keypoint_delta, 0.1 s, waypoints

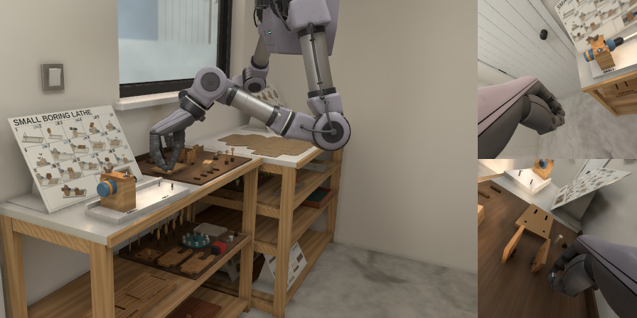R -253 451 1826, 1 100 3, -64 3 -77, 0, tips 15 36 124, 21 53 125, 5 45 66, -12 41 59, -27 39 54. L -158 280 1000, 4 99 -16, 100 -4 1, 0, tips 15 -41 124, 21 -51 125, 5 -50 125, -11 -51 122, -29 -52 109. Base. Camera 493, 1 25 97, 100 -4 0

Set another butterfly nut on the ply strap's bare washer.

R500478485519495524502499531t502504498i500496499m500500500r500499500l500500499 L501500502501500498501500498t500497498i500503499m500500501r500500500l500500500 B500501500
